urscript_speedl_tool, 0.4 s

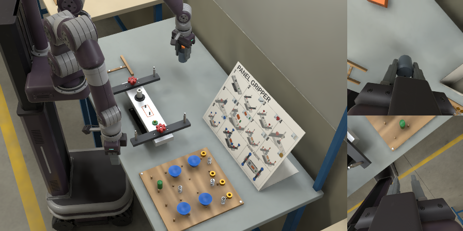R -202 1283 952, 1 100 0, 0 0 -100, 33. L 45 1326 1558, 0 100 0, 78 0 -63, 40. Base. Camera 1448, 0 74 67, 100 0 0

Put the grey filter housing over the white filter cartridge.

speedl(in_tool([0.000, 0.000, 0.000, 0.00, 0.00, 0.00]), a=5) # right
rq_move(166) # right
speedl(in_tool([-0.204, 0.017, -0.030, 0.00, 0.01, -0.72]), a=5) # left
rq_move(173) # left
set_base([0.000, 0.000, 0.000])
